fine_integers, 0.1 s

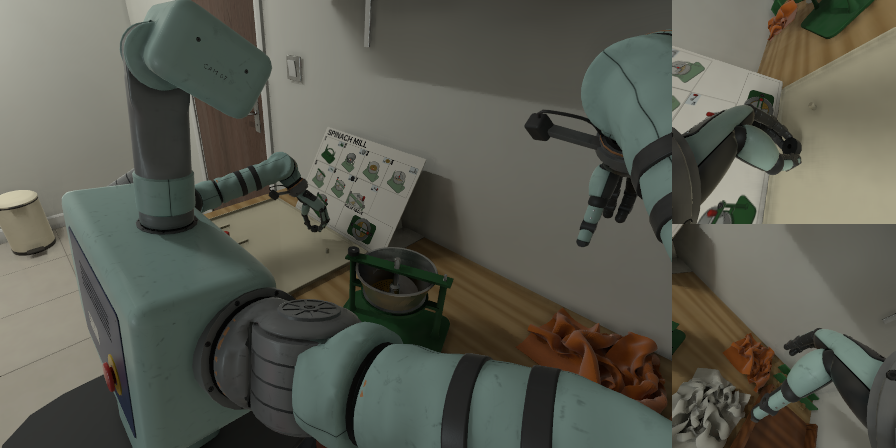R 442 -346 397, 0 0 -100, 100 0 0, 81, tips 13 -10 103, 18 89 104, 3 89 105. L 541 353 48, 0 0 -100, -57 82 0, 18, tips 12 -23 104, 18 -55 105, 3 -53 105. Base. Camera -69 -441 629, 57 65 -50, 75 -66 0
44150,-34566,39696,-22207,-22202,23,8060,1261,-1028,10332,1784,8898,10428,339,8947,10526,54109,35337,4793,-9315,29997,40,1818,1232,-2325,10431,1771,-5535,10511,342,-5269,10504,0,0,0

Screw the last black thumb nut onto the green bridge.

44146,-34563,39699,-22200,-22197,19,8060,1259,-1023,10334,1784,8896,10429,338,8945,10527,53954,34057,5478,-9840,29840,44,332,1420,-3676,10026,1697,-4589,10225,385,-4819,10353,3,-9,0
